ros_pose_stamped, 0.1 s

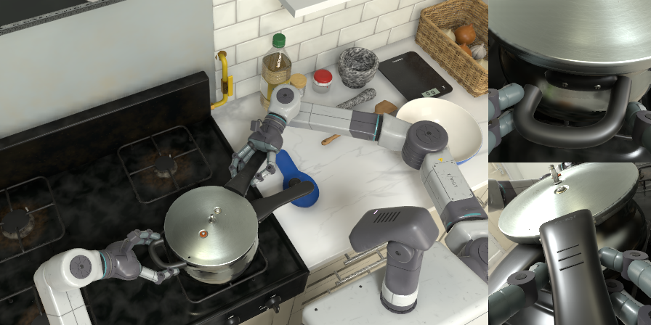R 556 94 150, -55 77 -31, 83 48 -29, 27, tips 0 -23 145, 12 30 146, -12 12 142. L 466 364 132, 11 -78 -62, -99 -14 0, 80, tips 0 52 145, 12 -44 146, -12 -47 146. Camera -85 452 1214, 52 -28 -80, -46 -89 2
right_pose: {position: {x: 0.5562, y: 0.0944, z: 0.1504}, orientation: {x: -0.479, y: -0.654, z: -0.182, w: 0.556}}
right_gripper: {position: 0.0268}
right_thumb: {thumb_x: 0.0000, thumb_y: -0.0231, thumb_z: 0.1446}
right_index: {index_x: 0.0115, index_y: 0.0300, index_z: 0.1465}
right_middle: {middle_x: -0.0115, middle_y: 0.0118, middle_z: 0.1420}
left_pose: {position: {x: 0.4656, y: 0.3635, z: 0.1316}, orientation: {x: 0.678, y: -0.590, z: 0.330, w: 0.289}}
left_gripper: {position: 0.0803}
left_thumb: {thumb_x: 0.0000, thumb_y: 0.0519, thumb_z: 0.1450}
left_index: {index_x: 0.0115, index_y: -0.0444, index_z: 0.1462}
left_middle: {middle_x: -0.0115, middle_y: -0.0467, middle_z: 0.1463}

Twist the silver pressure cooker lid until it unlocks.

right_pose: {position: {x: 0.5621, y: 0.0998, z: 0.1488}, orientation: {x: -0.470, y: -0.660, z: -0.174, w: 0.559}}
right_gripper: {position: 0.0118}
right_thumb: {thumb_x: 0.0000, thumb_y: 0.0039, thumb_z: 0.1326}
right_index: {index_x: 0.0115, index_y: -0.0010, index_z: 0.1365}
right_middle: {middle_x: -0.0115, middle_y: 0.0106, middle_z: 0.1416}
left_pose: {position: {x: 0.4678, y: 0.3619, z: 0.1311}, orientation: {x: 0.685, y: -0.582, z: 0.333, w: 0.286}}
left_gripper: {position: 0.0657}
left_thumb: {thumb_x: 0.0000, thumb_y: 0.0163, thumb_z: 0.1397}
left_index: {index_x: 0.0115, index_y: -0.0196, index_z: 0.1426}
left_middle: {middle_x: -0.0115, middle_y: -0.0185, middle_z: 0.1424}
